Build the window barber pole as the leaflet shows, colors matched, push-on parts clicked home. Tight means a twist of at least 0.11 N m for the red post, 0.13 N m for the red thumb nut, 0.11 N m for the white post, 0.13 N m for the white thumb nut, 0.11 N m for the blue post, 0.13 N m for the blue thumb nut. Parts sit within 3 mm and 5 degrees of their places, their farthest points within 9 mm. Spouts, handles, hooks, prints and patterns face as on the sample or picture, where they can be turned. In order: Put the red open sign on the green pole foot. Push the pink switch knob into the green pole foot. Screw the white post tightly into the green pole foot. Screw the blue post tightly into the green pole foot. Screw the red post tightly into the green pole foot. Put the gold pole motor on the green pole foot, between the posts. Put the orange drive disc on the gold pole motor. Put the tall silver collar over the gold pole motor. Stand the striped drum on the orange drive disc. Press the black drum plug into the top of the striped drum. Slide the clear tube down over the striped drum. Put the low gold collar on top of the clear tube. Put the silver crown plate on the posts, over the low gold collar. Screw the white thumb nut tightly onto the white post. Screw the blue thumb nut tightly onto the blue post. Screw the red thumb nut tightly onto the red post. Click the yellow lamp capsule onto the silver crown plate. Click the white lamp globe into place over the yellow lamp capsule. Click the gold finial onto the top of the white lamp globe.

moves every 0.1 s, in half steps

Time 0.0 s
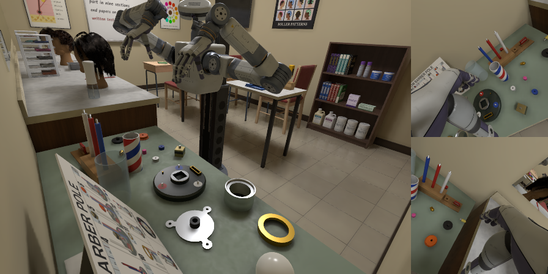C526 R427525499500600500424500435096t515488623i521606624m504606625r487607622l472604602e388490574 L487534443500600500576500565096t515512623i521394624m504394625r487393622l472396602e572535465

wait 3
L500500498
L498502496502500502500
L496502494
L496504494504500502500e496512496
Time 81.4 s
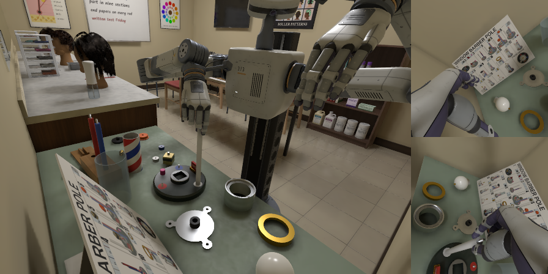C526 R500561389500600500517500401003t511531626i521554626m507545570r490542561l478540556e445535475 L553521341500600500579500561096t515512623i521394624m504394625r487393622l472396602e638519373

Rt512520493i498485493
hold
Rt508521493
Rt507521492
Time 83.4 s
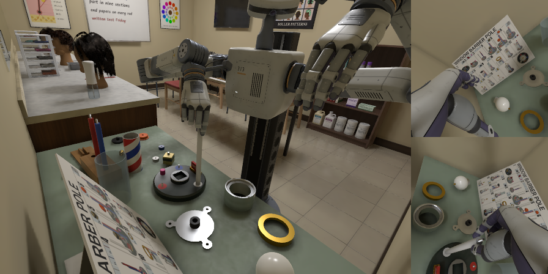C526 R500561389500600500517500401004t512531626i520555626m507545570r490542561l478540556e445535475 L553521341500600500579500561096t515512623i521394624m504394625r487393622l472396602e638519373

Rt510521493
Rt509521492i500483492
hold
Rt503501499i496501500
Rt503499500i495504500
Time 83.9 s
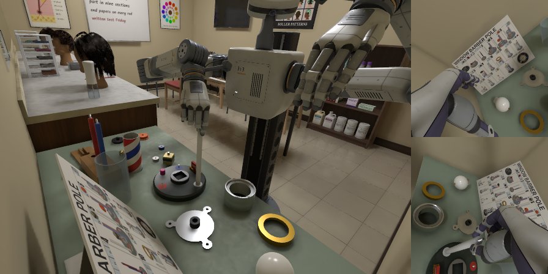C526 R500561389500600500517500401004t514531625i521555626m507545570r490542561l478540556e445535475 L553521341500600500579500561096t515512623i521394624m504394625r487393622l472396602e638519373

Rt502497500i495506500
Rt499498499i500504499
Rt493499499i505502499
Rt489503500i510498500
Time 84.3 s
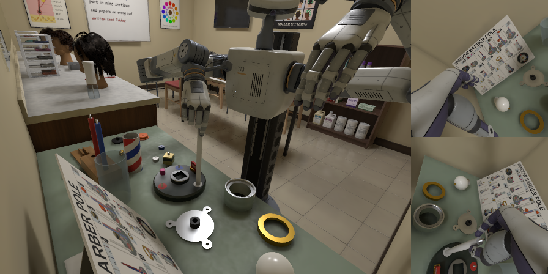C526 R500561389500600500517500401010t514528624i518561625m507545570r490542561l478540556e445535475 L553521341500600500579500561096t515512623i521394624m504394625r487393622l472396602e638519373

R500500500t489506500i511495500
Rt494507500i506493500
Rt503511499i499490498
Rt510515498i493485495
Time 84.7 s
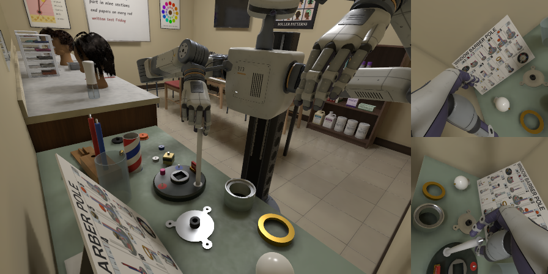C526 R500561389500600500517500401000t504534625i527554625m507545570r490542561l478540556e445535475 L553521341500600500579500561096t515512623i521394624m504394625r487393622l472396602e638519373

Rt514517496i493483493
Rt515512498i495489496
Rt515512497i495488495
Rt514513496i493488494
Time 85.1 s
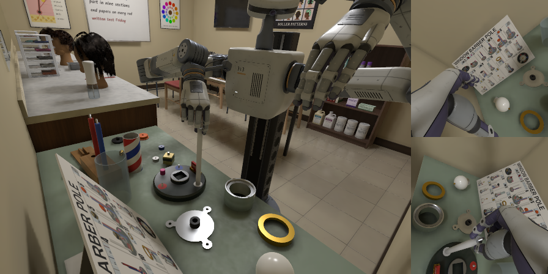C526 R500561390500600500517500401000t507535625i525552625m507545570r490542561l478540556e445535475 L553521341500600500579500561096t515512623i521394624m504394625r487393622l472396602e638519373

Rt514515495
Rt514516494
Rt514518494i495486493
Rt514518494
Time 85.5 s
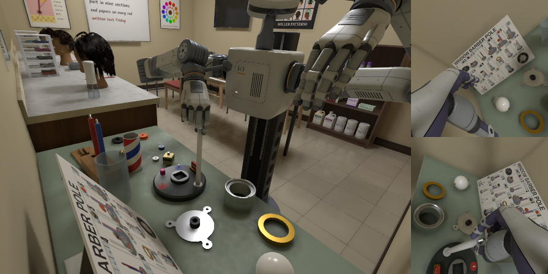C526 R500561389500600500517500401000t507534624i523552625m507545570r490542561l478540556e445535475 L553521341500600500579500561096t515512623i521394624m504394625r487393622l472396602e638519373

Rt514519494
Ri500485493
Rt510500500i498505500
Rt510497500i498508501
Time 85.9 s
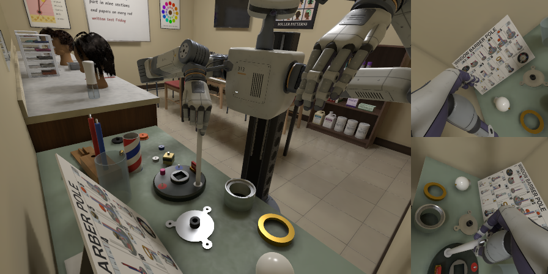C526 R501561389500600500517500402003t506531624i517553625m507545570r490542561l478540556e445535475 L553521341500600500579500561096t515512623i521394624m504394625r487393622l472396602e638519373

Rt507497500
Rt498499499i504503500
Rt491501500i509499500
Rt488505500i511496500
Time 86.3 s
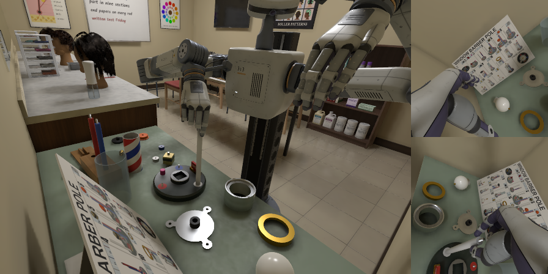C526 R500561389500600500517500401009t512529624i520560626m507545570r490542561l478540556e445535475 L553521341500600500579500561096t515512623i521394624m504394625r487393622l472396602e638519373

Rt491507500i508494500
Rt499509499i502492498
Rt508513498i495487496
Rt513517497i493484494
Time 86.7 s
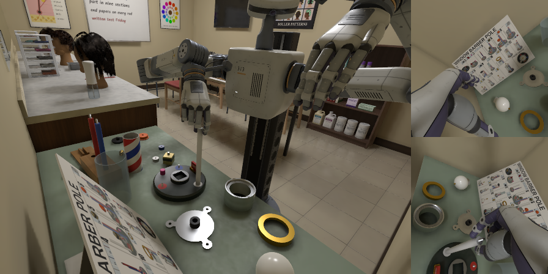C526 R500561389500600500517500401000t505535624i526552624m507545570r490542561l478540556e445535475 L553521341500600500579500561096t515512623i521394624m504394625r487393622l472396602e638519373

Rt515512498i494488496
hold
Rt515513496i495488494
Rt516515496i497488494
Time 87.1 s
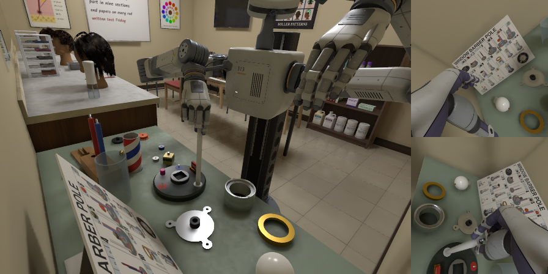C526 R500561389500600500517500401000t505534625i522552625m507545570r490542561l478540556e445535475 L553521341500600500579500561096t515512623i521394624m504394625r487393622l472396602e638519373

Rt516516495
Rt517518494i498487493
Rt516518494i497486493
Rt516518494
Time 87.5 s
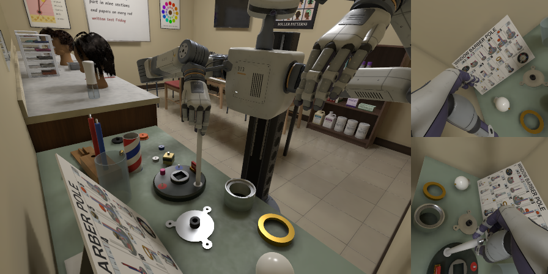C526 R501561389500600500517500401001t504533624i518553625m507545570r490542561l478540556e445535475 L553521341500600500579500561096t515512623i521394624m504394625r487393622l472396602e638519373

hold
Rt513518494i503486494
Rt513509498i501495498
Rt513498500i499505500
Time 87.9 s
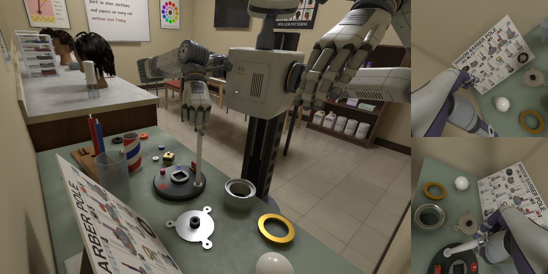C526 R501561389500600500517500401003t505532624i518554625m507545570r490542561l478540556e445536475 L553521341500600500579500561096t515512623i521394624m504394625r487393622l472396602e638519373

Rt512495501i497508501
hold
Ri500503500
hold
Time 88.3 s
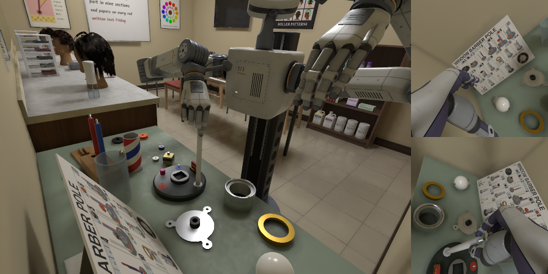C526 R500561389500600500517500401010t516528624i516561625m507545570r490542561l478540556e445535475 L553521341500600500579500561096t515512623i521394624m504394625r487393622l472396602e638519373

Rt499500500i501501500
R500502500t500501500i499500500m500500501r500500501
Rt499502500i499502500m500499503r500500502l501499502
Ri499502500m500499504l501499503
Rt499497500i500506500r500500502
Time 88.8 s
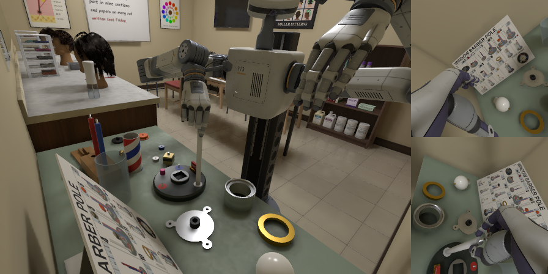C526 R500561389500600500517500401009t515529624i515563625m507544573r490542563l479539558e445535475 L553521341500600500579500561096t515512623i521394624m504394625r487393622l472396602e638519373

Ri500506500
Rr500499501
hold
Rr500499501
hold
R500498500r500499501
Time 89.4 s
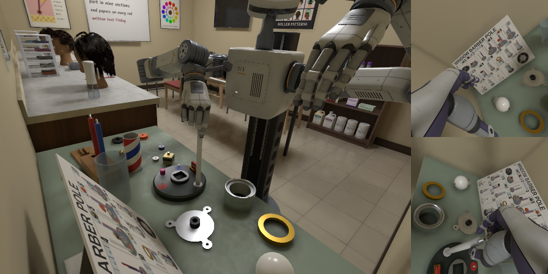C526 R500561389500600500517500401016t515526624i515568625m507544574r490541565l479539559e445535475 L553521341500600500579500561096t515512623i521394624m504394625r487393622l472396602e638519373

R500482500
R498462500
R484446502
R464442503e492468514
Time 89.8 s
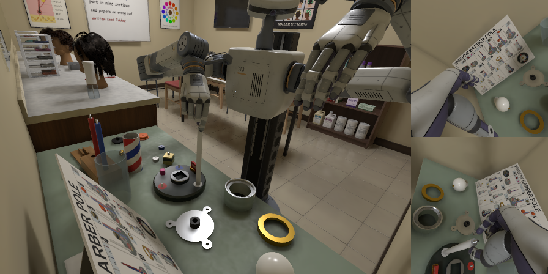C526 R499555389500600500517500401016t515526624i515568625m507544574r490540566l479539559e445532475 L553521341500600500579500561096t515512623i521394624m504394625r487393622l472396602e638519373

R434458506e481476531
R410482510
R394496511
R392498513
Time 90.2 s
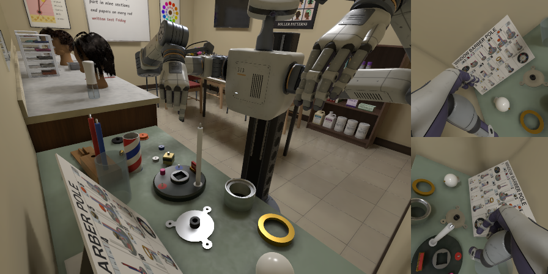C526 R483550391500600500517500401016t515526624i515568625m507544574r490540566l479539559e440530482 L553521341500600500579500561096t515512623i521394624m504394625r487393622l472396602e637520373

R394498511
R396498511
R394498511
R394498511
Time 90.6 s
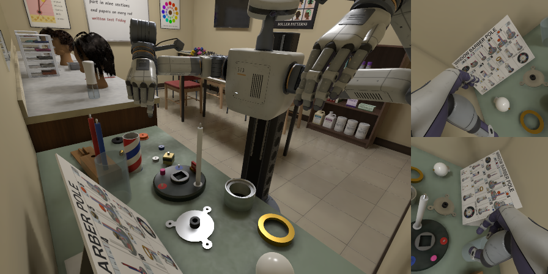C526 R464549393500600500517500401016t515526624i515568625m507544574r490540566l479539559e437532490 L553521341500600500579500561096t515512623i521394624m504394625r487393622l472396602e638520373

R396498511e491498522
R394498511e494496518
R394498511e496494512
R396498509e498492504
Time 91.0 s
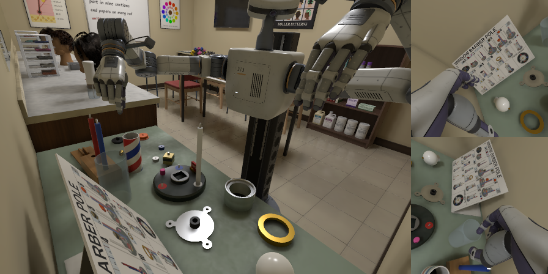C526 R439549396500600500517500401016t515526624i515568625m507544574r490540566l479539559e435532494 L553521341500600500579500561096t515512623i521394624m504394625r487393622l472396602e638520373

R406498509
R418502508
R446516507
R474522501
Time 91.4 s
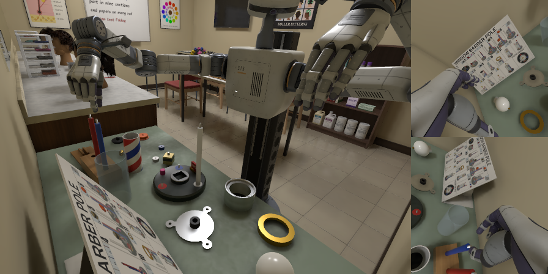C526 R423549398500600500517500401016t515526624i515568625m507544574r490540566l479539559e435531494 L553521341500600500579500561096t515512623i521394624m504394625r487393622l472396602e638519373

R492520500
R498508500
hold
hold
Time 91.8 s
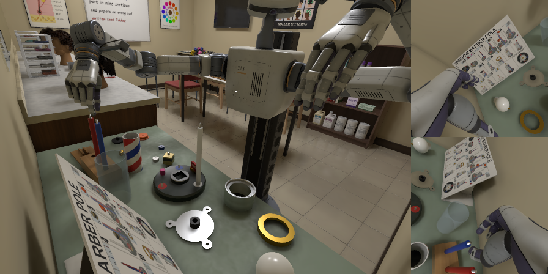C526 R422552398500600500517500401016t515526624i515568625m507544574r490540566l479539559e435533494 L553521341500600500579500561096t515512623i521394624m504394625r487393622l472396602e638519373

hold
R500516500
R498534500
R498546500
R498548500
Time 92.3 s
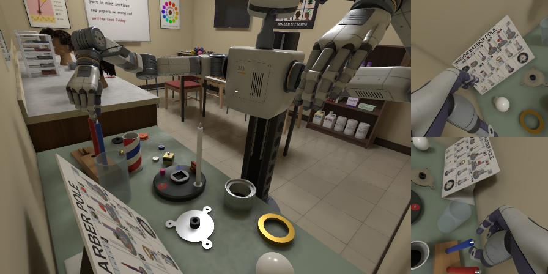C526 R422557398500600500517500401016t515526624i515568625m507544574r490540566l479539559e435536495 L553521341500600500579500561096t515512623i521394624m504394625r487393622l472396602e638519373

R500542498
R502532500
R502516500
hold
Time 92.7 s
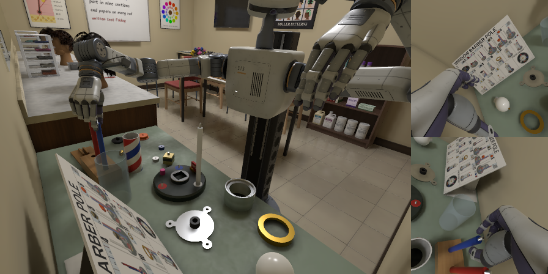C526 R422564398500600500517500401016t515526624i515568625m507544574r490540566l479539559e435539496 L553521341500600500579500561096t515512623i521394624m504394625r487393622l472396602e638519373

hold
hold
Rt500505500i500496500
R500500500
Rt500505500i500495500
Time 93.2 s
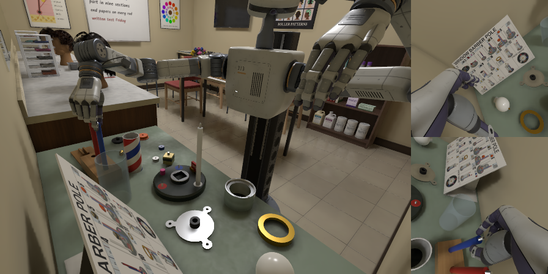C526 R422564397500600500517500401010t515530624i515565625m507544574r490540566l479539559e435539496 L553521341500600500579500561096t515512623i521394624m504394625r487393622l472396602e638519373

Rt500504500i500495500
Rt500504500i500495500
Rt500504500i500495500
Rt500501500i500498500
Rt501509497i502491497m500499499r500500499l500500499
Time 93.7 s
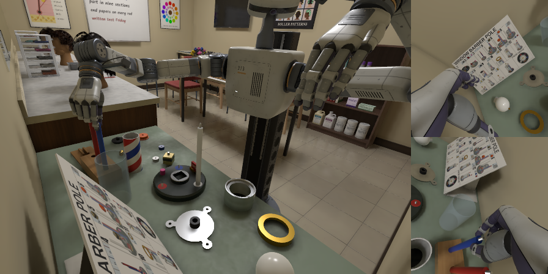C526 R422564397500600500517500401005t515533625i515561626m507544574r490540566l479539559e435539496 L553521341500600500579500561096t515512623i521394624m504394625r487393622l472396602e638519373

Rt502518493i503483493m500500497r500500497l500500497
Rt502524490i504478490
Rm500500497r500500497
Rt502524491i504477490m500500497r500500497l501501498
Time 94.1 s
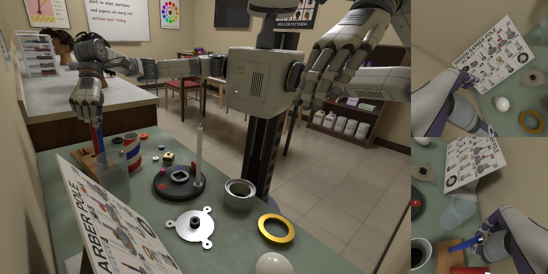C526 R422564397500600500517500401002t515535624i516559625m507544571r490540563l479539557e435539496 L553521341500600500579500561096t515512623i521394624m504394625r487393622l472396602e638519373

Rt503524491m500500497l501501498
Rt503524490i503476489m500500497r500500497l501501498
Rt505524490i501475489m500500497l500500498
Ri500475488m500500497r500501497l500500498
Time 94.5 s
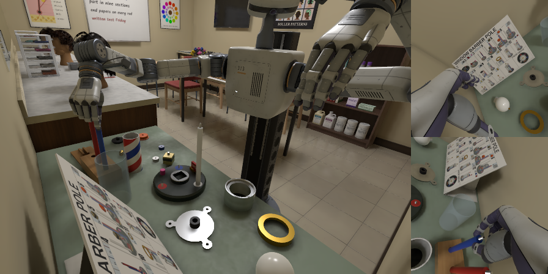C526 R422564397500600500517500401001t512535624i519559625m507544567r490540560l479540554e435539496 L553521341500600500579500561096t515512623i521394624m504394625r487393622l472396602e638519373

R500494500t507524490m500500497l500500498
R500488500t508525490m500500497l500501498
R500482498r499501498
R502478498
